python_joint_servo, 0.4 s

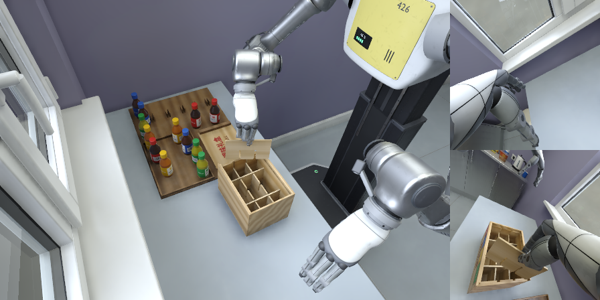R joints 28 27 -40 125 43 -78 3, 518 -12 252, 5 9 -100, 43 90 10, 0, tips 18 45 134, 18 58 135, 7 49 68, -11 46 60. L joints 16 37 2 126 28 -103 30, 566 411 332, 0 0 -100, -98 -17 0, 104, tips 9 10 133, 25 -112 135, 7 -113 135, -11 -113 131. Torso joints 841. Base. Camera 867 538 964, -28 -58 -76, -90 43 0
right.servo_j([0.493, 0.465, -0.704, 2.186, 0.748, -1.357, 0.060])
right.gripper.move(0.000)
right.move_thumb(0.018, 0.045, 0.134)
right.move_index(0.018, 0.058, 0.135)
right.move_middle(0.007, 0.049, 0.068)
right.move_ring(-0.011, 0.046, 0.060)
left.servo_j([0.287, 0.642, 0.034, 2.197, 0.481, -1.791, 0.529])
left.gripper.move(0.104)
left.move_thumb(0.009, 0.010, 0.133)
left.move_index(0.025, -0.112, 0.135)
left.move_middle(0.007, -0.113, 0.135)
left.move_ring(-0.011, -0.113, 0.131)
torso.move(0.841)
base.move(0.000, 0.000, 0.000)

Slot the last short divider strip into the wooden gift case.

right.servo_j([0.600, 0.360, -0.785, 2.042, 0.798, -1.313, -0.023])
right.move_thumb(0.020, 0.074, 0.120)
right.move_index(0.024, 0.027, 0.118)
right.move_middle(0.007, 0.048, 0.068)
left.servo_j([0.286, 0.642, 0.035, 2.199, 0.481, -1.791, 0.529])
